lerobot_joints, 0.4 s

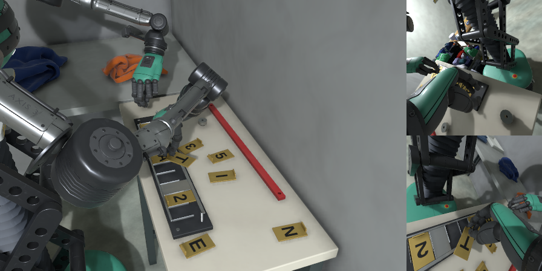R joints 45 28 -63 86 85 -84 -84, 375 -42 71, 3 -4 -100, -64 76 -4, 0, tips 15 42 124, 23 55 125, 7 55 125, -10 43 56, -22 42 51. L joints 45 54 -65 87 103 -82 -105, 367 231 62, -2 -2 -100, 60 80 -2, 12, tips 15 -33 124, 24 -60 125, 6 -60 125, -10 -40 66, -22 -39 59. Torso joints 361. Camera 228 -741 608, 26 78 -57, 95 -32 0
{"right_j1.pos": 45.4, "right_j2.pos": 28.0, "right_j3.pos": -62.6, "right_j4.pos": 85.9, "right_j5.pos": 84.7, "right_j6.pos": -84.1, "right_j7.pos": -83.9, "right_grip.pos": 0, "right_thumb_x.pos": 15.1, "right_thumb_y.pos": 41.6, "right_thumb_z.pos": 123.6, "right_index_x.pos": 23.3, "right_index_y.pos": 54.9, "right_index_z.pos": 124.9, "right_middle_x.pos": 6.8, "right_middle_y.pos": 54.7, "right_middle_z.pos": 124.6, "right_ring_x.pos": -10.0, "right_ring_y.pos": 43.4, "right_ring_z.pos": 55.6, "right_little_x.pos": -21.9, "right_little_y.pos": 41.7, "right_little_z.pos": 50.6, "left_j1.pos": 45.1, "left_j2.pos": 54.2, "left_j3.pos": -64.9, "left_j4.pos": 86.6, "left_j5.pos": 103.4, "left_j6.pos": -82.2, "left_j7.pos": -104.7, "left_grip.pos": 12, "left_thumb_x.pos": 15.5, "left_thumb_y.pos": -33.1, "left_thumb_z.pos": 124.1, "left_index_x.pos": 23.9, "left_index_y.pos": -60.3, "left_index_z.pos": 125.4, "left_middle_x.pos": 6.0, "left_middle_y.pos": -59.6, "left_middle_z.pos": 124.8, "left_ring_x.pos": -9.8, "left_ring_y.pos": -40.4, "left_ring_z.pos": 66.1, "left_little_x.pos": -21.7, "left_little_y.pos": -39.1, "left_little_z.pos": 59.1, "t1.pos": 360.7}

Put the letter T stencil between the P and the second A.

{"right_j1.pos": 52.9, "right_j2.pos": 9.0, "right_j3.pos": -73.3, "right_j4.pos": 72.0, "right_j5.pos": 82.7, "right_j6.pos": -98.2, "right_j7.pos": -110.2, "right_grip.pos": 0, "right_thumb_x.pos": 17.0, "right_thumb_y.pos": 56.0, "right_thumb_z.pos": 117.7, "right_index_x.pos": 21.8, "right_index_y.pos": 47.3, "right_index_z.pos": 122.0, "right_middle_x.pos": 5.6, "right_middle_y.pos": 48.6, "right_middle_z.pos": 121.5, "right_ring_x.pos": -10.1, "right_ring_y.pos": 43.6, "right_ring_z.pos": 55.5, "right_little_x.pos": -21.6, "right_little_y.pos": 41.7, "right_little_z.pos": 50.5, "left_j1.pos": 45.1, "left_j2.pos": 54.2, "left_j3.pos": -64.9, "left_j4.pos": 86.6, "left_j5.pos": 103.4, "left_j6.pos": -82.2, "left_j7.pos": -104.6, "left_grip.pos": 13, "left_thumb_x.pos": 15.4, "left_thumb_y.pos": -32.7, "left_thumb_z.pos": 124.1, "left_index_x.pos": 23.9, "left_index_y.pos": -60.7, "left_index_z.pos": 125.4, "left_middle_x.pos": 5.9, "left_middle_y.pos": -59.6, "left_middle_z.pos": 124.9, "left_ring_x.pos": -9.8, "left_ring_y.pos": -40.4, "left_ring_z.pos": 66.2, "left_little_x.pos": -21.5, "left_little_y.pos": -39.1, "left_little_z.pos": 58.4, "t1.pos": 360.7}
